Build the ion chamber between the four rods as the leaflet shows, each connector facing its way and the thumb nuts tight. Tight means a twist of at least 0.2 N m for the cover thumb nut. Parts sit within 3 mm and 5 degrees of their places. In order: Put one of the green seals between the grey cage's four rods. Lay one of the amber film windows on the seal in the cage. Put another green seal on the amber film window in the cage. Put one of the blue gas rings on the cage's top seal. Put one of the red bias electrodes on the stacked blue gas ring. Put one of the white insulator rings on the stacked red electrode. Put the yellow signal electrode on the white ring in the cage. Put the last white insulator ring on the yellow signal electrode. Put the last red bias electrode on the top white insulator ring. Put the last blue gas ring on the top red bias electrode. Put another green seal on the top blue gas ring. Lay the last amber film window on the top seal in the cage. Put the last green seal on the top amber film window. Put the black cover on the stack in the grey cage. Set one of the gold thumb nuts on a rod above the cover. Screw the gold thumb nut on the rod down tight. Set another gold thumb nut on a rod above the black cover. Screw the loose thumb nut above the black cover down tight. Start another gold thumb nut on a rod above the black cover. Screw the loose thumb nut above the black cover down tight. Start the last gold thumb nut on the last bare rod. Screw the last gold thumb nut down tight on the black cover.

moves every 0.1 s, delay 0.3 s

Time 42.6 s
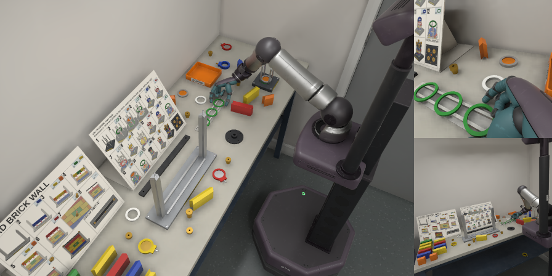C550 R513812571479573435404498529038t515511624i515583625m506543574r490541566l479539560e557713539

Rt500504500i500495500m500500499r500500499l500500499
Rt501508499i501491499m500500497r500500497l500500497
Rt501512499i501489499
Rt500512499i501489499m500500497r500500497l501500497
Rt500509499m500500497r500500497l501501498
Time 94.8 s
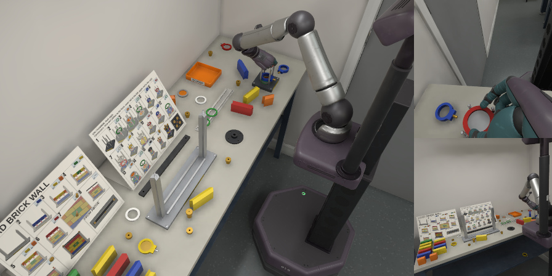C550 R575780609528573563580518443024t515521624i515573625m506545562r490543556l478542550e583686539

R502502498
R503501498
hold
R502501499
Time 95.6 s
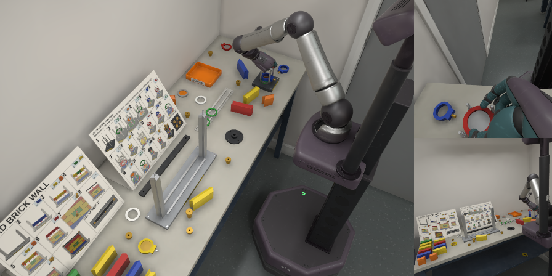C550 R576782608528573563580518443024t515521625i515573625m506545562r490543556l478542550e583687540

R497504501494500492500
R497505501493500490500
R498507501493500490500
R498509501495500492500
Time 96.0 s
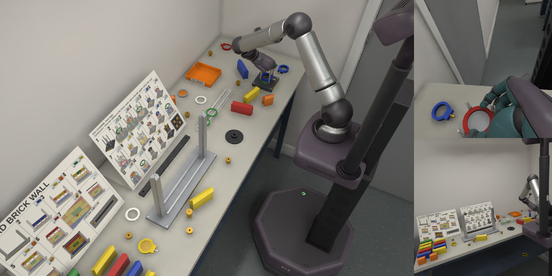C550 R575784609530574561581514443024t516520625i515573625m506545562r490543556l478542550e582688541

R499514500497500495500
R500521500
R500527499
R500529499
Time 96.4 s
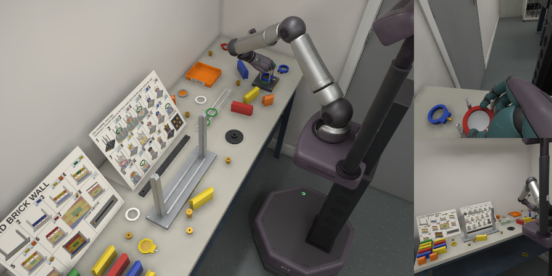C550 R575786609537574555581502442024t516521625i515573626m506545562r490543556l478542550e578694544

R500528499
R500524499
R500516499
hold
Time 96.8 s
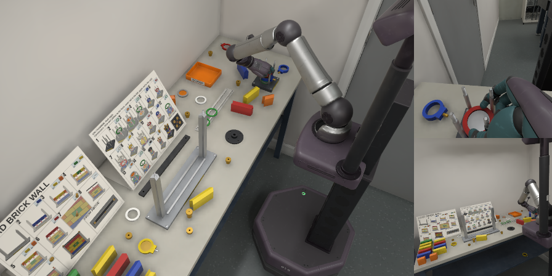C550 R575794609539574555581500442024t516521625i515573626m506545562r490543556l478542550e575699547

hold
Rt500516496i501485496
Rt501519495i502482495
R501500499t501522494i503479494
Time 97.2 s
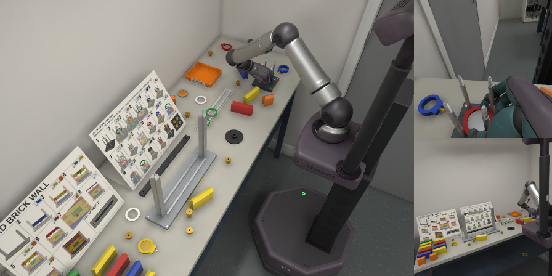C550 R575800609539574555581500442024t516521625i515573626m506545562r490543556l478542550e574703548

Rt501523493i503477493
Rt500516496i501483496m500499503r500499502l500499502
Rt500503499i500496499m500498507r500498506l501497504
Rt499494500i499505500m500499506r500499506l500499505
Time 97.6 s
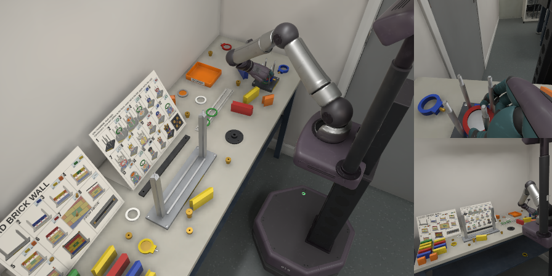C550 R574800609538574555581501442023t516521624i516573625m506545562r490543556l478542550e574703548

Rt499493500i499507500m500499508r500498507l501498507
Rt499492500i499507500m500500506l500499505
Rt500496500i500505500r500499503
Rt500499500i500501500r500500502l500500501
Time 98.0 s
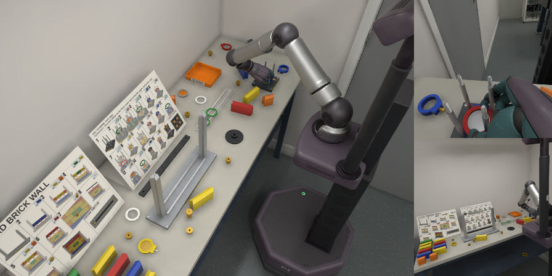C550 R575800609538574555582501442025t516519624i515574625m506543569r490541561l478540555e574703548

R501497500i500499500
R500487500t500501500
R500475500
R501463499
R501457499
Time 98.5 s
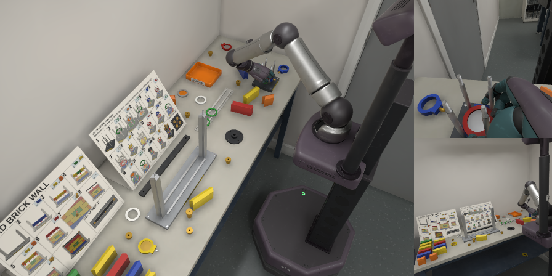C550 R575800609538574555581501442034t515514624i515580625m506543574r490540566l479539559e574703548

R501453499
R501451499
R501446499
R502439499
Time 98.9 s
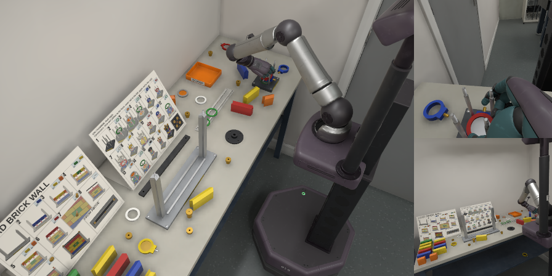C550 R574791609538574555582501442033t515514624i515580625m506543574r490540566l479539560e576698546

R504432498
R507428497
R512426494e525470480
R518427491e538470486
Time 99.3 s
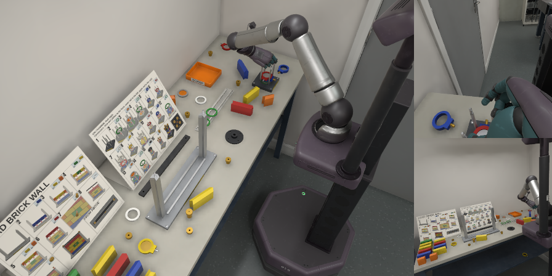C550 R574775609538574555582501442033t515514624i515580625m506543574r490540566l479539560e580689541

R528432486e550470489
R537439481e558470489
R545451476e558472483
R548464474e553474478
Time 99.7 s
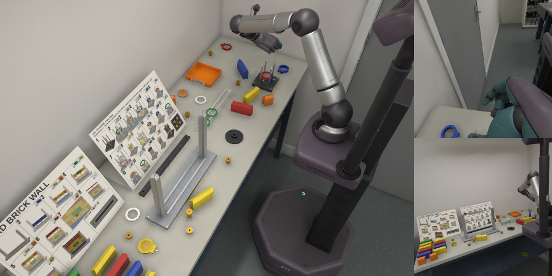C550 R577752607538575555582501442033t515514624i515580625m506543574r490540566l479539560e587680534

R545478475e542479477
R537488479e531484479
R524495486
hold
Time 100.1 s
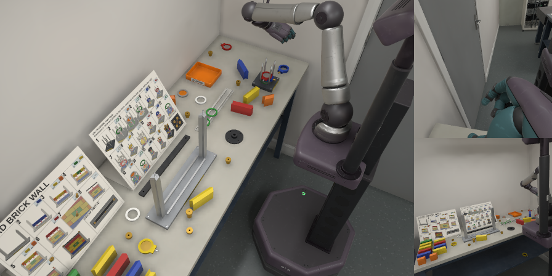C550 R589736601538575555582501442033t515514624i515580625m506543574r490540566l479539560e605671529

R506499497
hold
R502499499
hold
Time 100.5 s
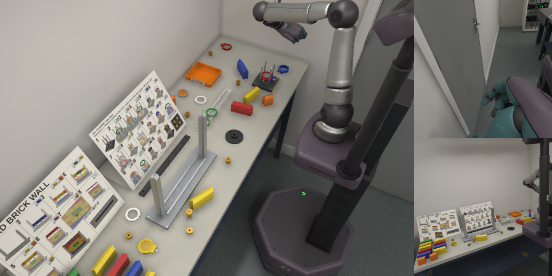C550 R598733596538574555582501442033t515514624i515580625m506543574r490540566l479539560e612666524

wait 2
B500503500
B499510500
B499521500
B499532500
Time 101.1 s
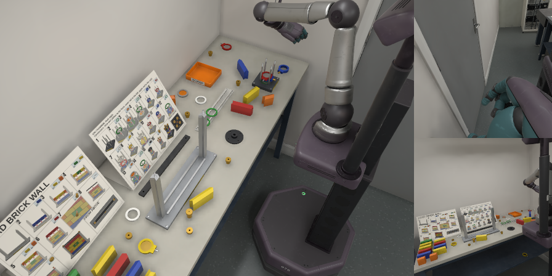C550 R599733596538574555581501442033t515514624i515580625m506543574r490540566l479539560e613666524

B499543500
B498551500
B498558500
B498563500
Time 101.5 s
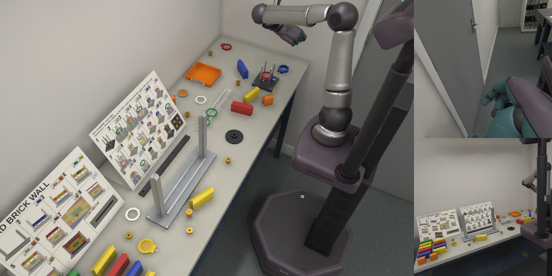C550 R595733589538574555581501442033t515514624i515580625m506543574r490540566l479539560e609666517

B498567500
B497568500
B497568499
B498565499
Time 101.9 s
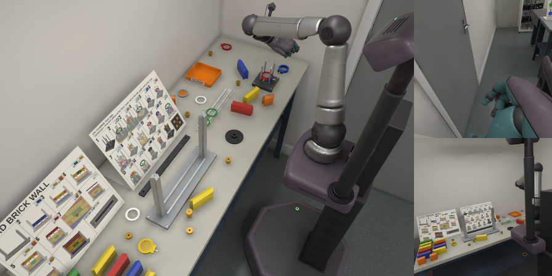C550 R584733568538574555581501442033t515514624i515580625m506543574r490540566l479539560e597666496

B498561500
B498554500
B498547500
B499538500
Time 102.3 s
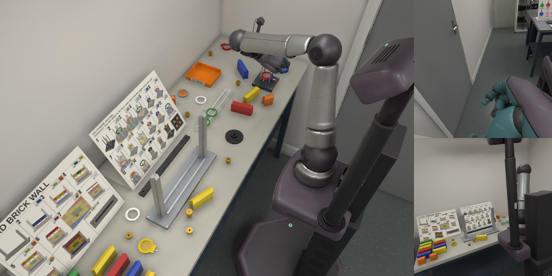C550 R570733542539574555581501442033t515514624i515580625m506543574r490540566l479539560e584666471

B499527500
B499516500
hold
hold
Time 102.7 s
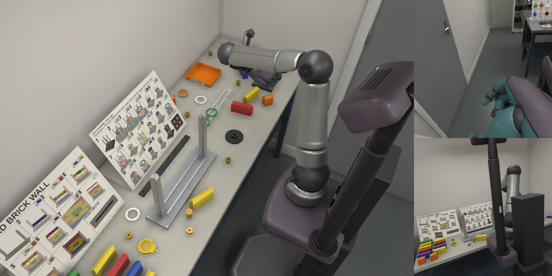C550 R560733524539574555581501442033t515514624i515580625m506543574r490540566l479539560e574666453

hold
hold
hold
hold
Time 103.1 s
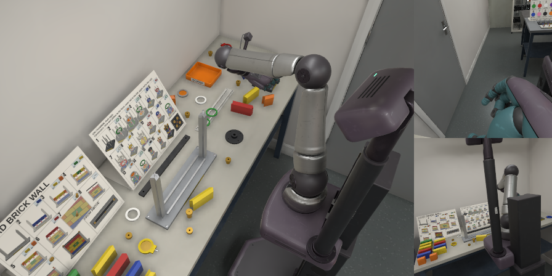C550 R558733521539574555581501442033t515514624i515580625m506543574r490540566l479539560e572666449

R500502500501501501500
R498506502502502503500
R495512504504504507500
R492519506506506511500
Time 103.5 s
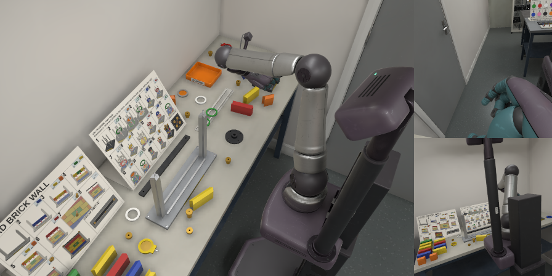C550 R558733521539574555581501442033t515514624i515580625m506543574r490540566l479539560e572666449

R488526508508509515500
R483533509510512519500
R478539510511517523500
R473544510512521526500
